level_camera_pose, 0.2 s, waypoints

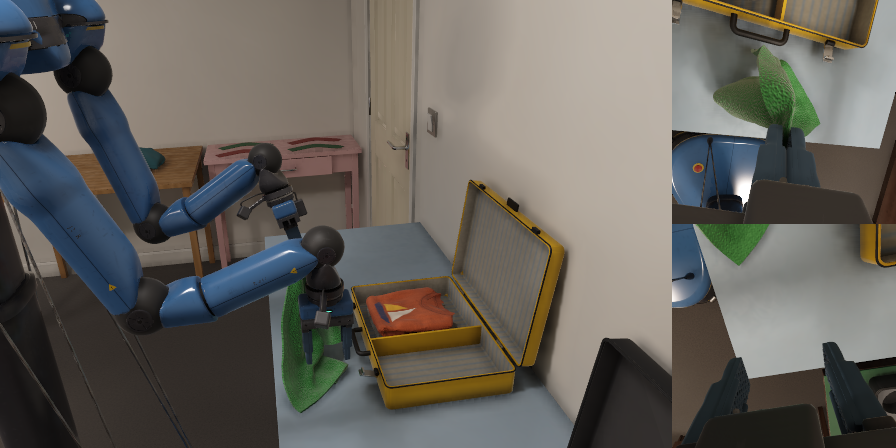R -39 629 835, -1 100 0, 99 1 16, 61. L -101 543 1094, 31 93 -22, 16 -28 -95, 5. Base. Camera 831, -1 40 92, 100 4 0
R490657459499600500599501516061 L475636523531593478516472405005 B500500500

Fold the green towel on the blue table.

R490657459500600501599499515061 L475636523531593478516472405002
